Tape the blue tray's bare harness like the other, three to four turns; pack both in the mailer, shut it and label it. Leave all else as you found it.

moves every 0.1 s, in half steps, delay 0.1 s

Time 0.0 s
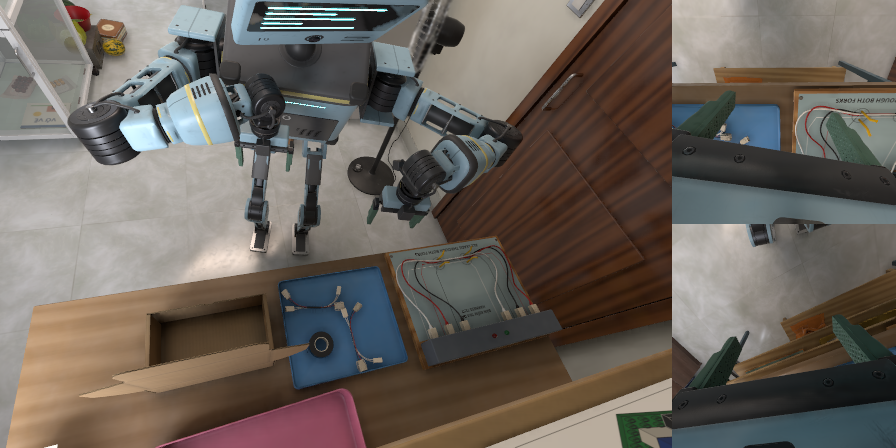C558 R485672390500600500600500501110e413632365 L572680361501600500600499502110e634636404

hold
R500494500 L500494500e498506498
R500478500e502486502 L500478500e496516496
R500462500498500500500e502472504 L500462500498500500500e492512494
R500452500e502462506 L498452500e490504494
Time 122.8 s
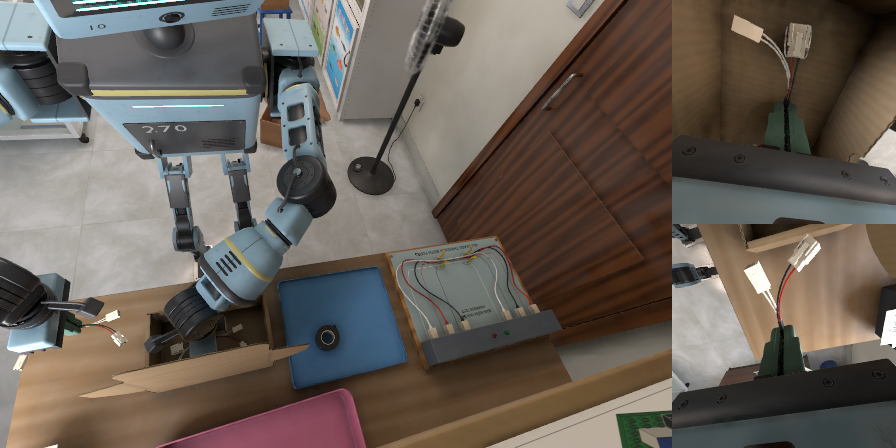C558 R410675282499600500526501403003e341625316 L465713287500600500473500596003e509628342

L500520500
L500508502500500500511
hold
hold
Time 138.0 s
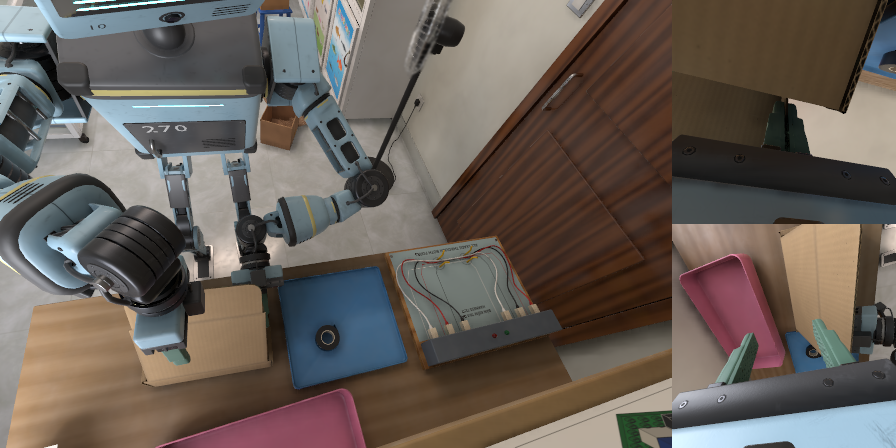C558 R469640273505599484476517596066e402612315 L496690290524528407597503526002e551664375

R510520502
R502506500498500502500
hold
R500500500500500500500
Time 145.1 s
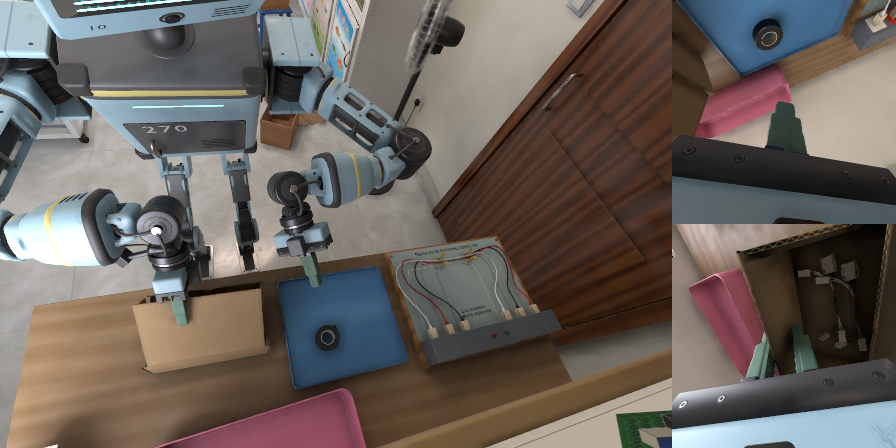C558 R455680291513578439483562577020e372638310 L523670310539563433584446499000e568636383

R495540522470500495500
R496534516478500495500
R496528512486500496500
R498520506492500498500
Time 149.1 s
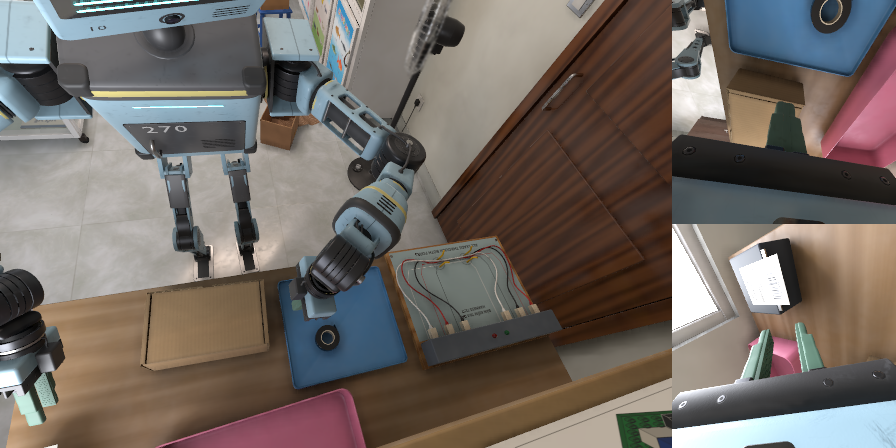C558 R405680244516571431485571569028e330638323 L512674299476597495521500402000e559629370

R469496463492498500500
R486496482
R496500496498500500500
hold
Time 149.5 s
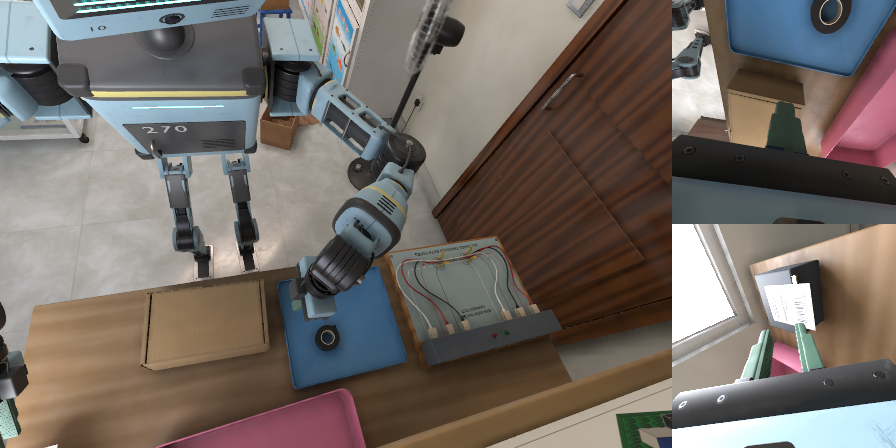C558 R399680237518567428484574565028e329637324 L512674299476597495521500402000e559629370

hold
R500520498
R502542496
R502558494
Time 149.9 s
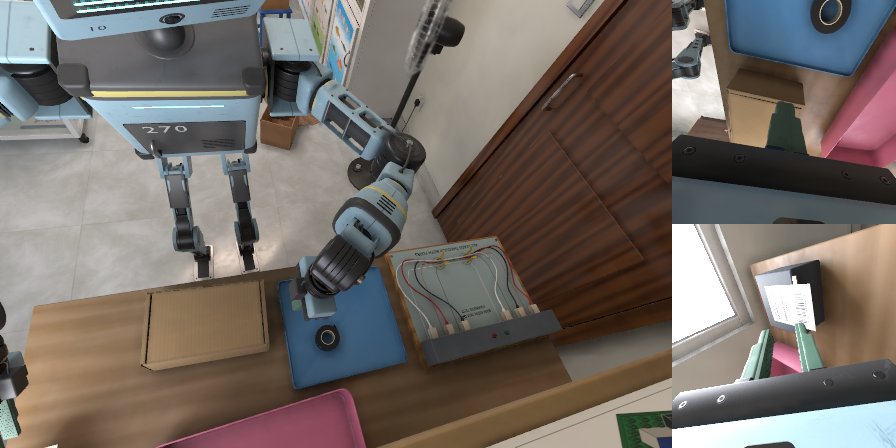C558 R399683236518567428484574565028e329639324 L512674299476597495521500402000e559629370

R504560490
R506552482
R505538476
R507528474
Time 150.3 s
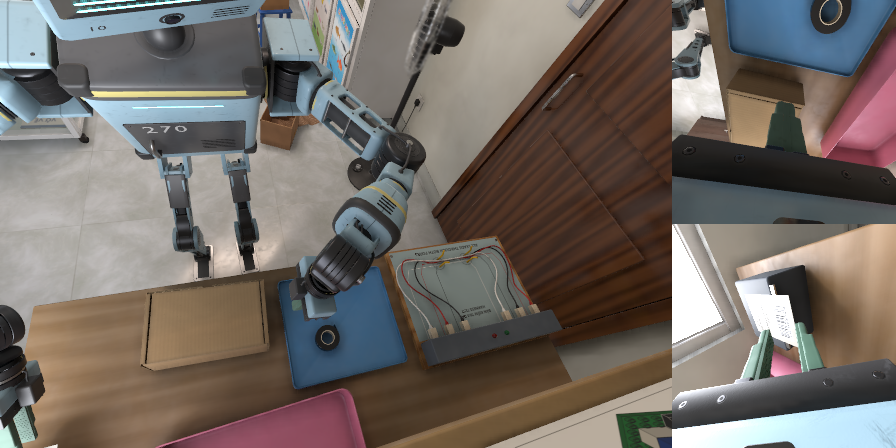C558 R400694233518567428484574565028e333644323 L512674299476597495521500402000e559629370

R505522478
R504510486
R500498494500500500472
R502490496
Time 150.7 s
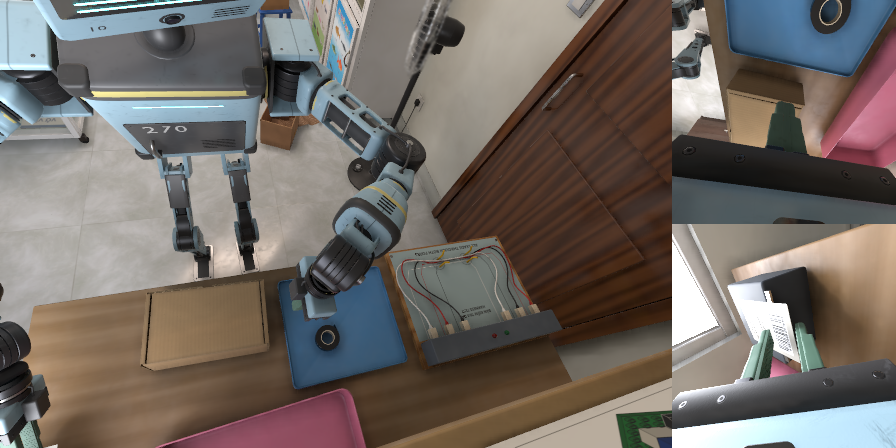C558 R401698229518567428484574565028e336645321 L512674299476597495521500402000e559629370

R502486496
R502488496
R502490496
R500494496
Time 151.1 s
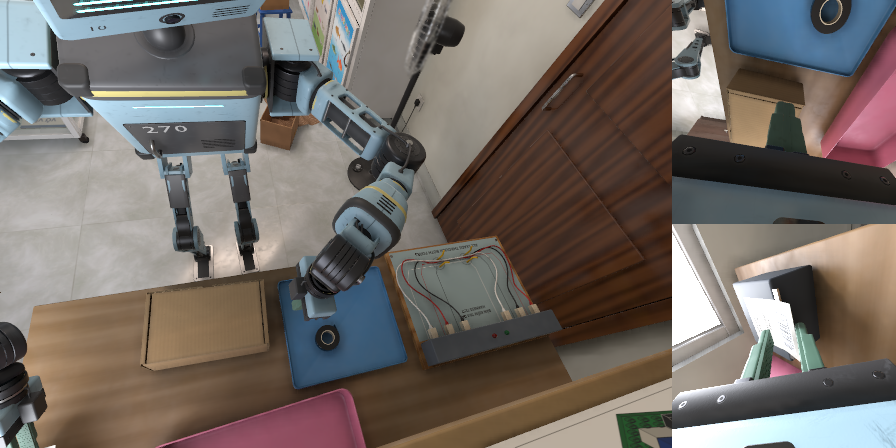C558 R401695229518567428483574565019e336644321 L512674299476597495521500402000e559629370

R500498496
hold
R500500504
R498492512
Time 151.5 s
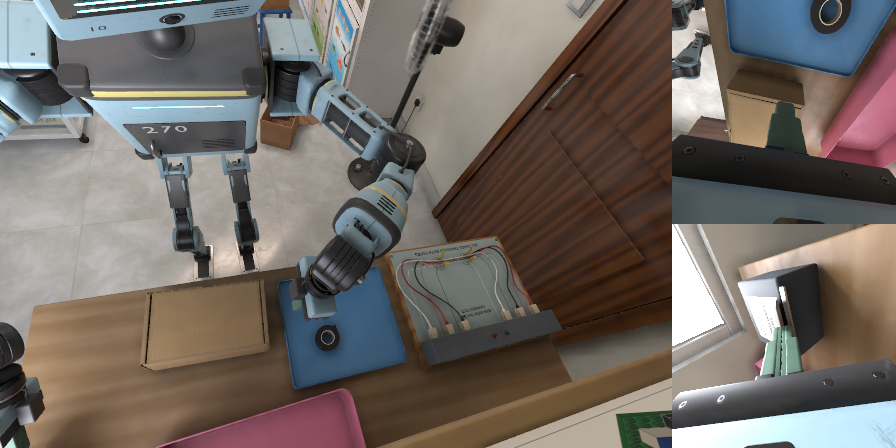C558 R401694228518566427484575564000e336644321 L513674299476597495521500402000e559629370

R494480520
R494462520e480476506
R494450518
R498432508
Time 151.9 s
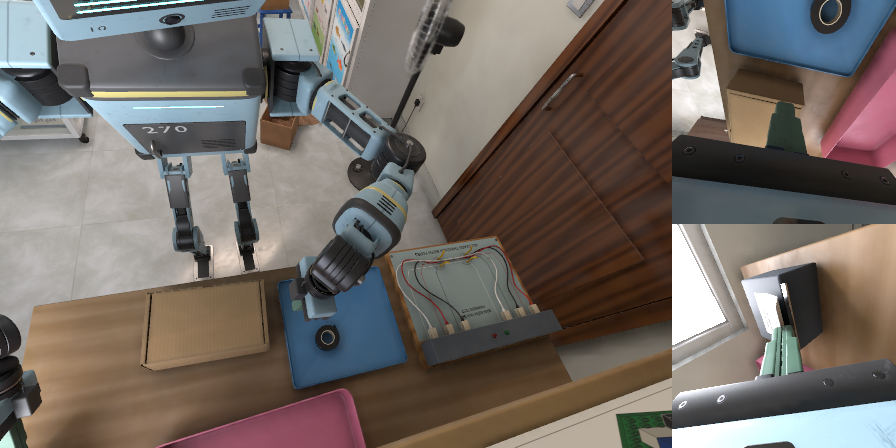C558 R401688232518567428484574565000e332640322 L512674299476597495521500402000e559629370

R504428500
R522426505
R545436525
R567458554
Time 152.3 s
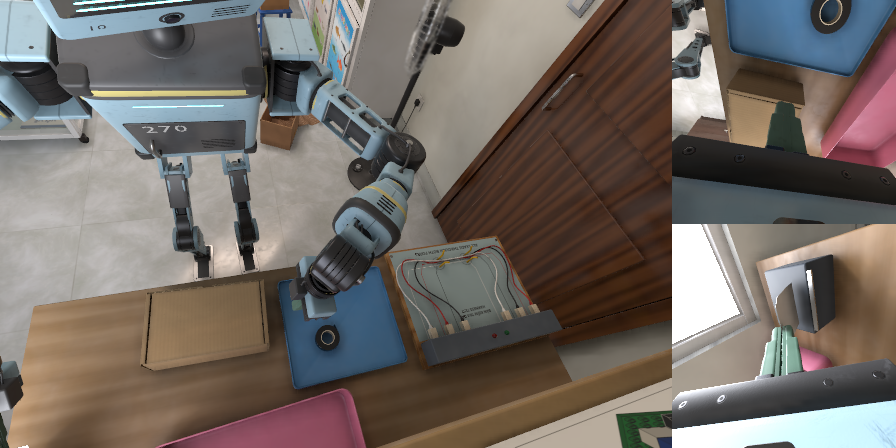C558 R403673234518567428484574565000e333634321 L512674299476597495521500402000e559629370

R582480576500502500500e524492485
R586494588e534496481
R588496590500502500500e544502479
R588496590e553504477
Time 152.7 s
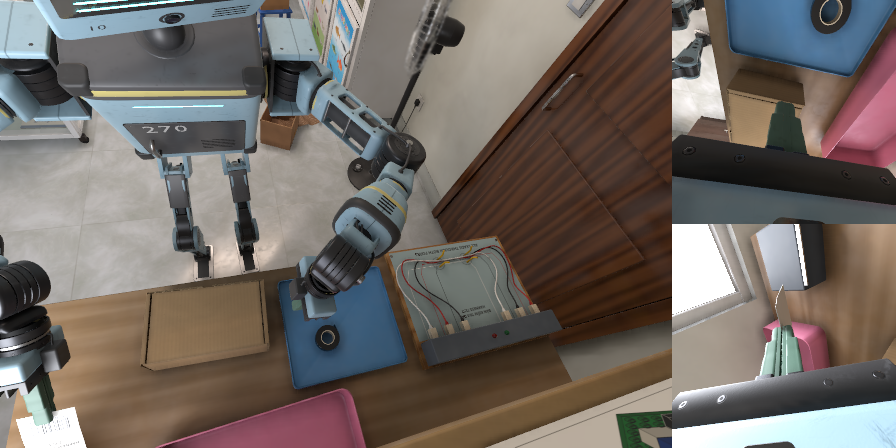C558 R421669251517567428484574565000e340634317 L512674299476597495521500402000e559629370

R588494588500502500500e563504475
R588494590e575504474
R588494590502502500500e583504476
R586494588e592504480
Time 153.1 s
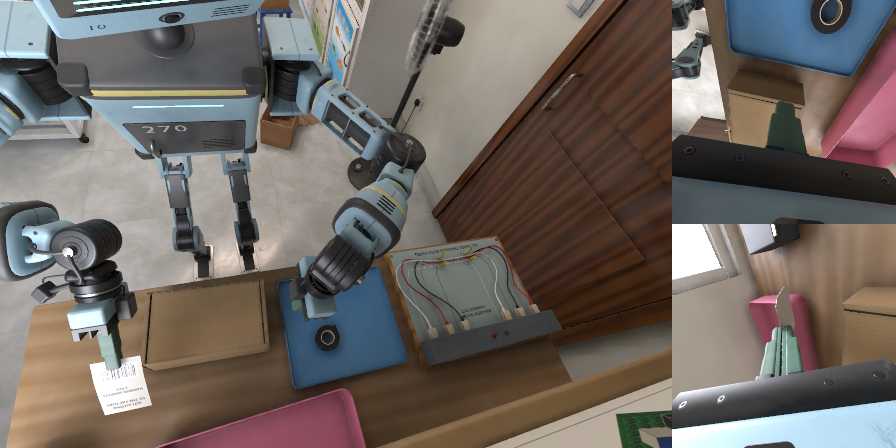C558 R440667270516567427485574565000e356635312 L512674299476597495521500402000e559628370

R586496588500502500500e600502484
R582494584
R578494578
R559496559
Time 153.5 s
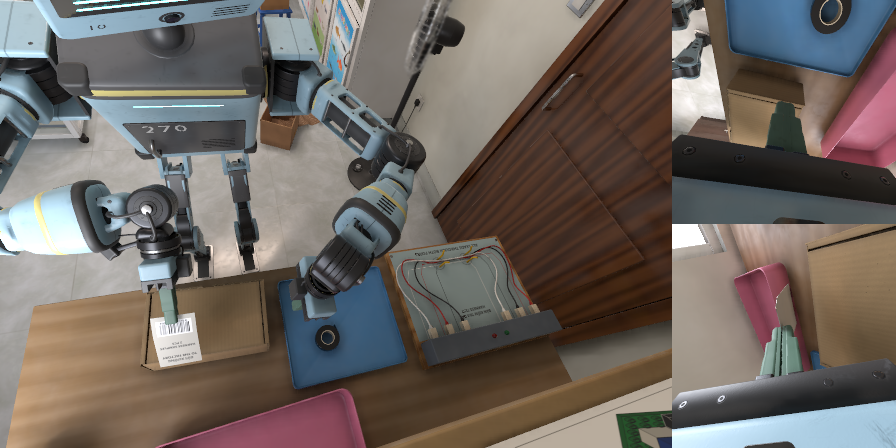C558 R458666289516567427486575565000e377635310 L513674299476597495521500402000e559629370

R539498539
R518500520
hold
hold
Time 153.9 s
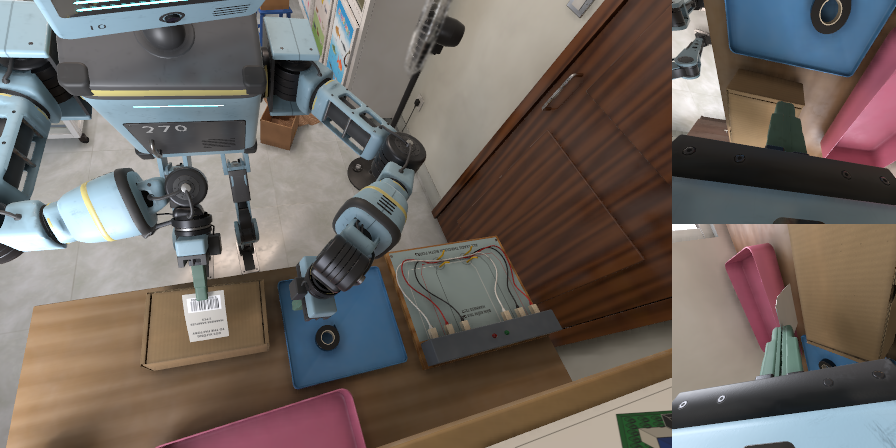C558 R465665297516567427486574565000e384636310 L512674299476597495521500402000e559629370

hold
hold
R498518498500502500500
R496538498
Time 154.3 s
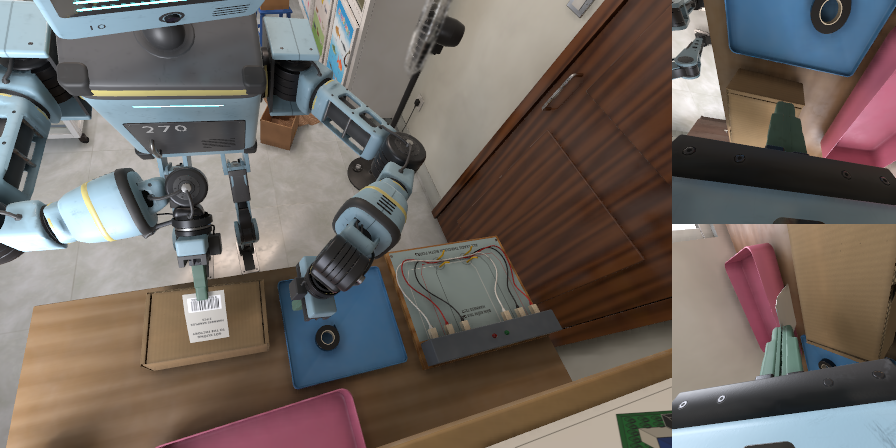C558 R465666297516567427486574565000e384637311 L512674299476597495521500402000e559629370

R494550498500502500500
R494552500e498522504 L496500500
R496546506498502500500 L480502496498502500500
R496536512496500500500 L456504489498504502500
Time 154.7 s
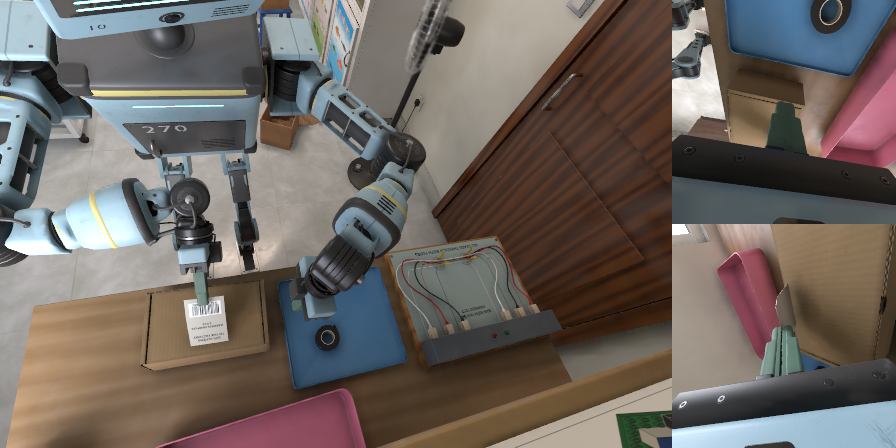C558 R464676296514567427487575565000e383642311 L512674299476597495521500402000e559629369

R496530516494500498500 L424506482498506504500e465502465
R496528516492500498500 L399510478496508504500e453502455
R496528518492500498500 L385514477494506500500e443504451
R496528518490500498500 L385520475492502498500e435508449
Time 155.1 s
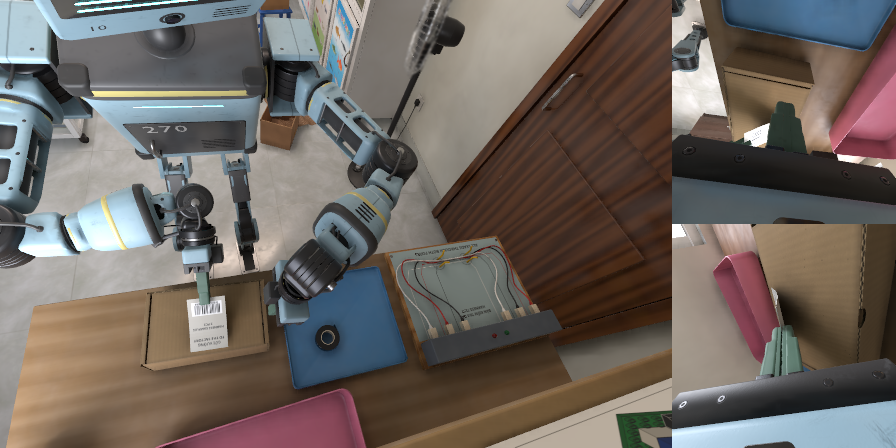C558 R463683300515563423488578561000e384646312 L494676295474596494517498401000e549630360

R496528516490500498500 L403524468490498496500e437510457
R498528516490500498500 L425528468488494492500e443508465
R498528514490500498500 L439532473490494494500e453506473
R498526512490500498500 L446536481494498498500
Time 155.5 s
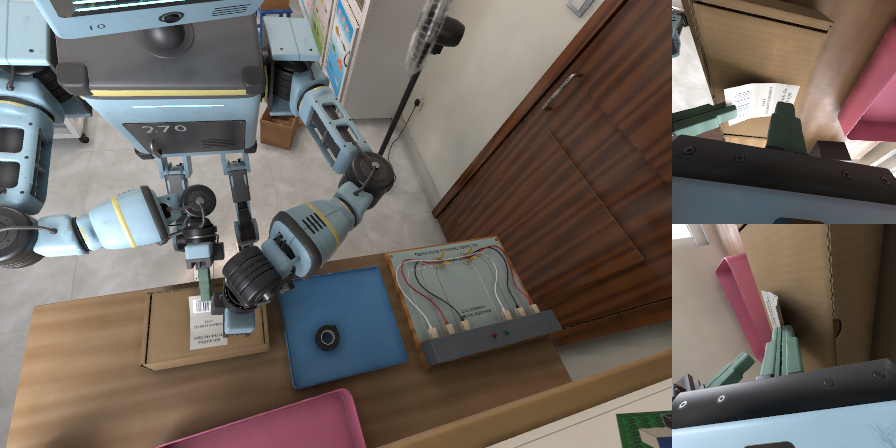C558 R463689303516556419489583555000e385650314 L475681288478597486518490402000e537631352

L460534487
R500504502 L472536493
L486536496498500500500
L492534498
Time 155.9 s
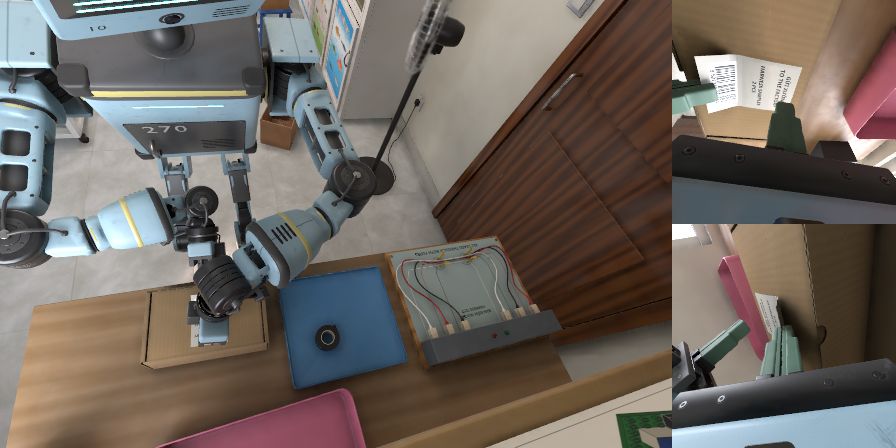C558 R462692304516553417490585552000e386652314 L467689285479596485519489402000e531635349

L496520500
L498508500
hold
hold
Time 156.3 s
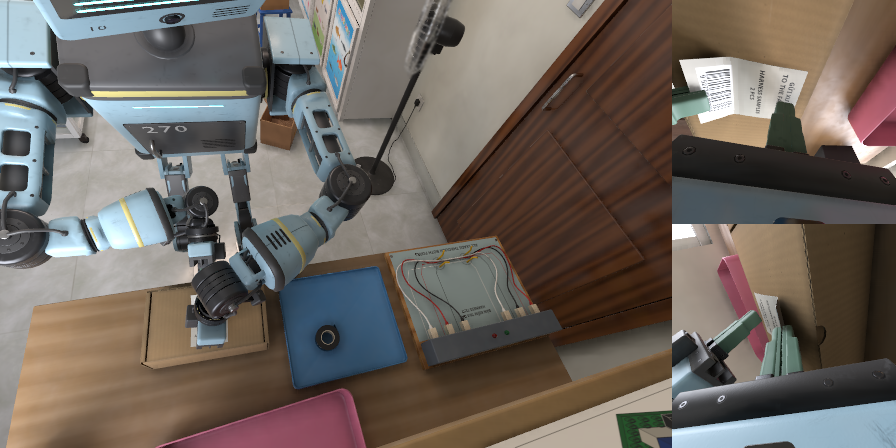C558 R462692304516553417490585552000e386652314 L466693285479596484519488403000e531637349

hold
L500504500
L500508500
L500512500
L500510500
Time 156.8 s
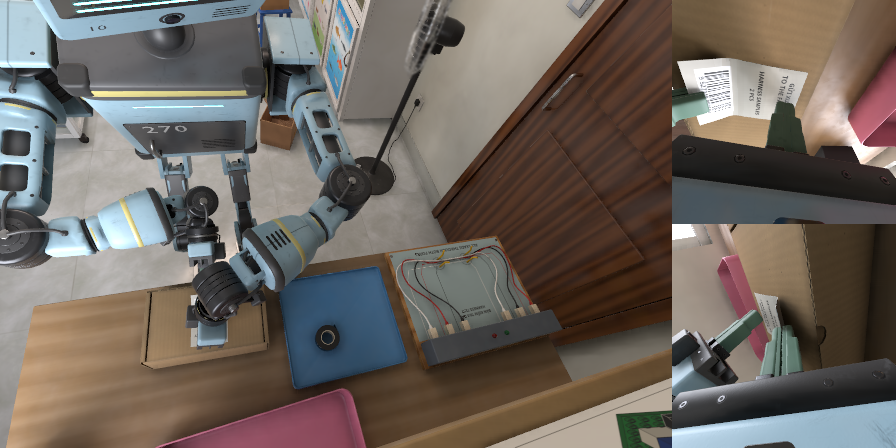C558 R462692304516553417490585552000e386652314 L466694285479596484519488403000e530638349

L500510500
L502510500
L502512500
L500500500
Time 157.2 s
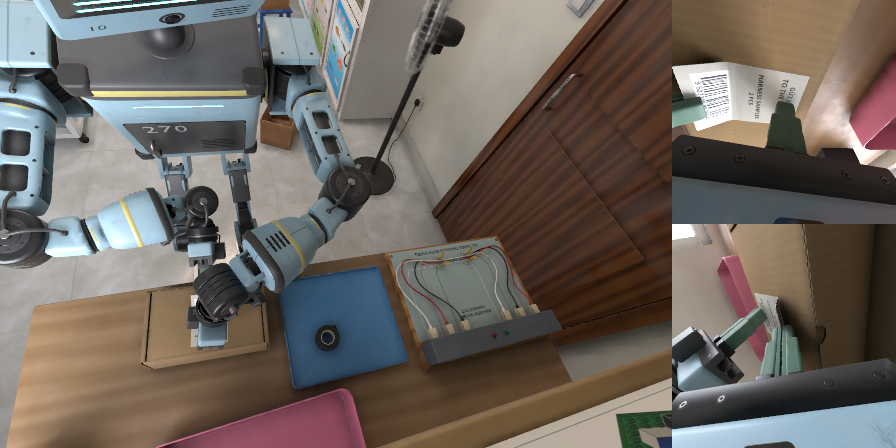C558 R462692304516553417490585552000e386652314 L466695285478596484519488403000e530638350

hold
hold
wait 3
R500500500500500500514 L502504500
L502508500
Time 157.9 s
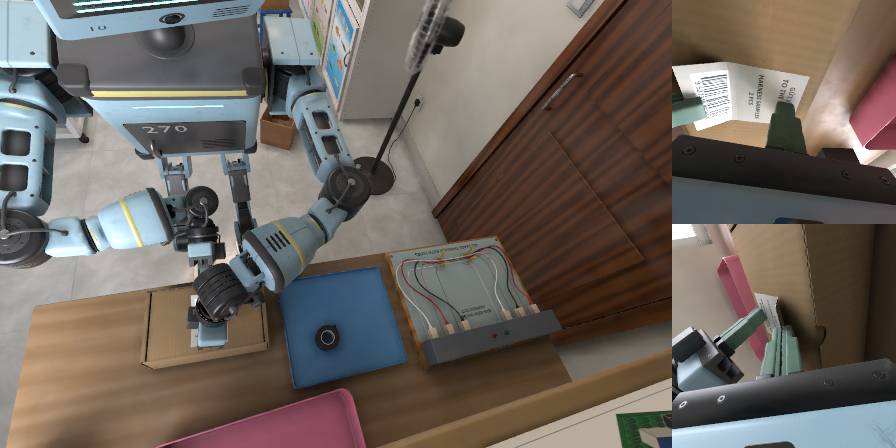C558 R462692304516553417490585552000e386652314 L466695285479596484519488403000e530639349

L502508500
R500500504
R496492514
R495482528
